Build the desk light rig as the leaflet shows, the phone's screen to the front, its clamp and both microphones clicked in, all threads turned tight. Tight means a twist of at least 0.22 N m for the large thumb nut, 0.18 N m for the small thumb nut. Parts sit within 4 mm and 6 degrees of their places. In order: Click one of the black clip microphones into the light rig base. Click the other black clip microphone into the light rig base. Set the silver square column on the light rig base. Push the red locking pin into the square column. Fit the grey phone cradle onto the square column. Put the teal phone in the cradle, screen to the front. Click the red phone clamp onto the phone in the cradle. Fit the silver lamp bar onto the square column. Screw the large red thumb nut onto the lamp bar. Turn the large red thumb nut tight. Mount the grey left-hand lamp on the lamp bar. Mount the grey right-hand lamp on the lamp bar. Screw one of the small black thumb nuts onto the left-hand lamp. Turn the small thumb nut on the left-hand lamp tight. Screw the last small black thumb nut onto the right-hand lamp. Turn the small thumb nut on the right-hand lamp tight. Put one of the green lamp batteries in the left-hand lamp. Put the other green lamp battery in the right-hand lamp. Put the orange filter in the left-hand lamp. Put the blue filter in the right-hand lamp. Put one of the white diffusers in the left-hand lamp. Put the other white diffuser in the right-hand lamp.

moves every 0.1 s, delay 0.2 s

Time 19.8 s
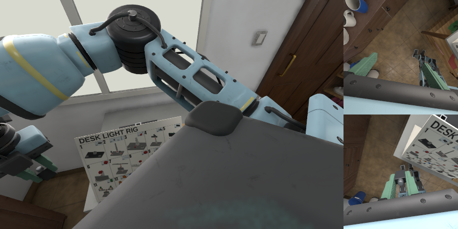C543 R417584281500600501559499581023e482516322 L361559192500600500566500575110e406510129 E451543

hold
hold
hold
hold
hold
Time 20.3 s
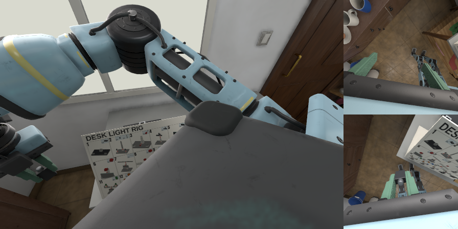C543 R417584281500600501559499581023e481516322 L361558192500600500566500575110e405510129 E451543

R504499517500504500500
R508499536500509500500
R510499546499512500500
R511499548500513500500
R511498549500513500500
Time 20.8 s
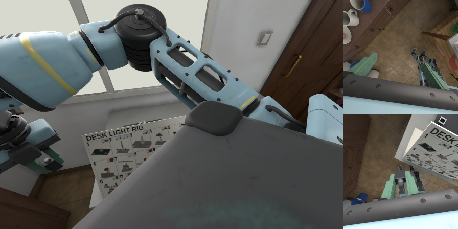C543 R418584289500600501564499577023e485516327 L361558192500600500566500575110e406510130 E451543

R511498549500512500500
R511499549500512500500
R511501549500512499500
R510507546500512499500
R509515540500511500500
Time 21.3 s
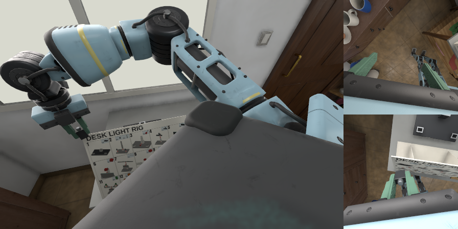C543 R424583316499600500581500559023e498517338 L361558192500600500566500575110e406510129 E451543

R507529531501508500500e507512509
R505541523501506500500
R504545520500505500500
R504546520500505501500
R504546519500505501500
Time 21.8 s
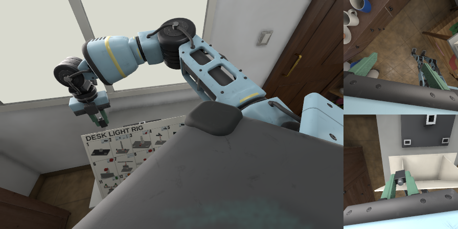C543 R428595336501600500590499544023e503524345 L361558192500600500566500575110e406510129 E451543

R505547518500505500500
R504546517501504500500
R503546517501504501500
R504545517500504501500
R504543516500504500500
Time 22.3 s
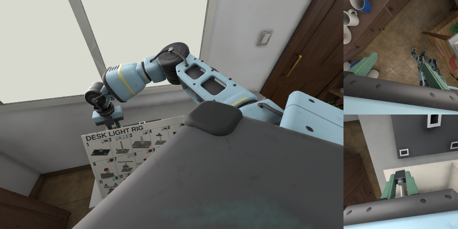C543 R430621346500600500594500535023e502539347 L361558192500600500566500575110e406510129 E451543

R503533513500503500500
R502523509500502500500
R501515505501502500500
R500510502
R500504502
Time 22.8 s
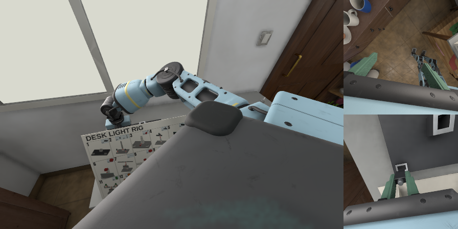C543 R432641354500600500596500529023e501552347 L361558192500600500566500575110e406510129 E451543

hold
hold
hold
hold
R501506499500500501500e499499500
R502511498e500502500
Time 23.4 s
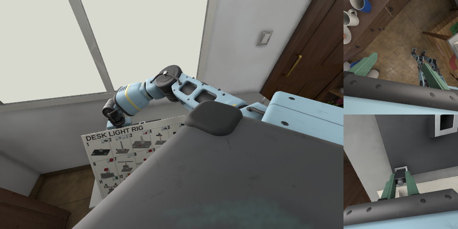C543 R432644355500600501596500528023e500554346 L361558192500600500566500575110e406510129 E451543

R502510498e500505499
R501506500500501500500
R500504500
hold
hold
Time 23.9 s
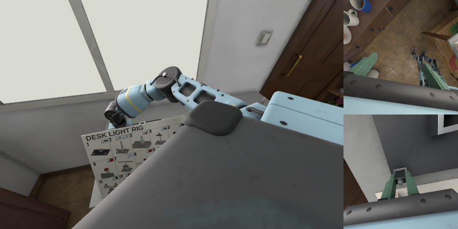C543 R432648355499600501596501527023e500555346 L361558192500600500566500575110e406510129 E451543

hold
hold
R500503500
R500507500
R500509500
R500507500
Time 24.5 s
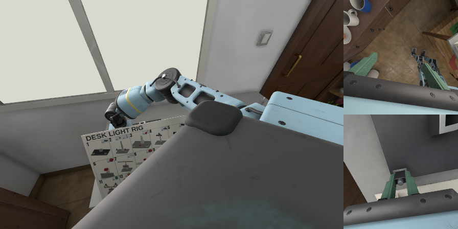C543 R433650355499600501596501527023e500556346 L361558192500600500566500575110e406510129 E451543

R500508500
R500511500
hold
hold
R500507500
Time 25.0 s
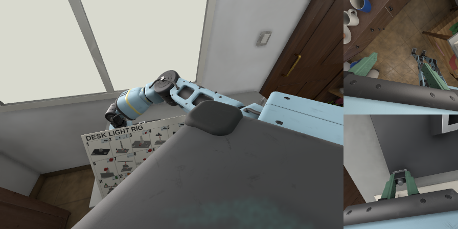C543 R432651355499600501596500527023e498558346 L361559192500600500566500575110e405510130 E451543

R500503500
R500501500
R500499500
R500498500
hold
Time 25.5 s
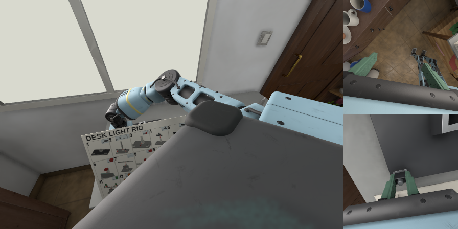C543 R433651355499600500596501527023e499557345 L361558192500600500566500575110e406510129 E451543

hold
R500498500500500500513
hold
hold
hold
hold
